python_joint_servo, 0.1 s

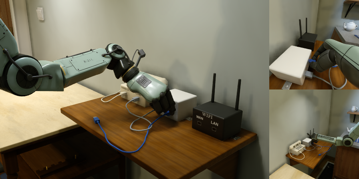R joints -2 22 72 -48 -81 117, 704 -145 41, 47 -17 -87, -24 -97 7, 1, tips 20 43 148, 21 72 150, 8 54 76, -14 52 67. Torso joints 785. Camera -56 -674 424, 71 63 -32, 66 -75 -1
arm.servo_j([-0.033, 0.382, 1.257, -0.831, -1.410, 2.047])
arm.gripper.move(0.001)
arm.move_thumb(0.020, 0.043, 0.148)
arm.move_index(0.021, 0.072, 0.150)
arm.move_middle(0.008, 0.054, 0.076)
arm.move_ring(-0.014, 0.052, 0.067)
torso.move(0.785)

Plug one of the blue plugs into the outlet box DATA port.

arm.servo_j([-0.030, 0.374, 1.267, -0.831, -1.397, 2.024])
arm.gripper.move(0.000)
arm.move_thumb(0.018, 0.044, 0.147)
arm.move_index(0.021, 0.073, 0.150)
